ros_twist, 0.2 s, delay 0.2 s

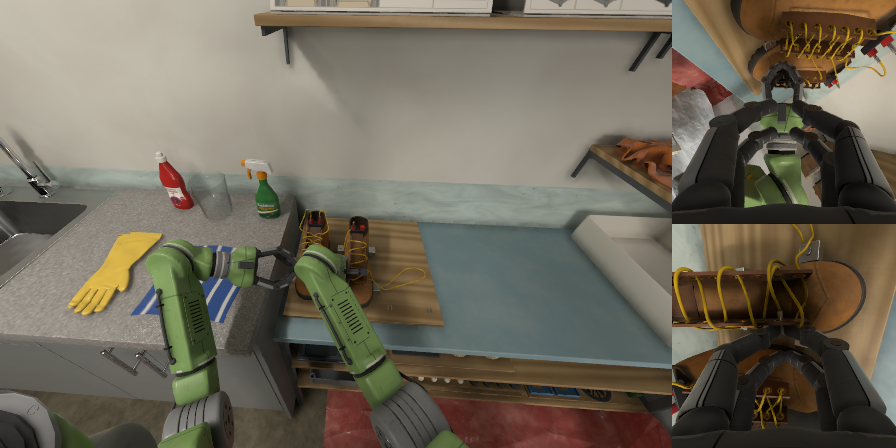R 585 25 104, 56 -18 -81, -83 -4 -56, 2, tips 18 -10 147, 18 8 147, -18 7 148, -18 -5 148. L 513 153 208, 34 -83 -45, 83 3 56, 14, tips 18 15 147, 18 -15 147, -18 -15 146, -18 15 147. Base. Camera 116 15 728, 74 4 -67, 6 -100 1

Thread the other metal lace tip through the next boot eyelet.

right_twist: {linear: {x: -0.006, y: 0.029, z: 0.016}, angular: {x: 0.32, y: 0.03, z: 0.21}}
right_gripper: {position: 0.000}
right_thumb: {thumb_x: 0.000, thumb_y: 0.000, thumb_z: 0.000}
right_index: {index_x: 0.000, index_y: 0.000, index_z: 0.000}
right_middle: {middle_x: 0.000, middle_y: 0.000, middle_z: 0.000}
right_ring: {ring_x: 0.000, ring_y: 0.000, ring_z: 0.000}
left_twist: {linear: {x: 0.000, y: 0.000, z: 0.000}, angular: {x: 0.00, y: 0.00, z: 0.00}}
left_gripper: {position: 0.014}
left_thumb: {thumb_x: 0.000, thumb_y: 0.000, thumb_z: 0.000}
left_index: {index_x: 0.000, index_y: 0.000, index_z: 0.000}
left_middle: {middle_x: 0.000, middle_y: 0.000, middle_z: 0.000}
left_ring: {ring_x: 0.000, ring_y: 0.000, ring_z: 0.000}
cmd_vel: {linear: {x: 0.000, y: 0.000}, angular: {z: 0.00}}
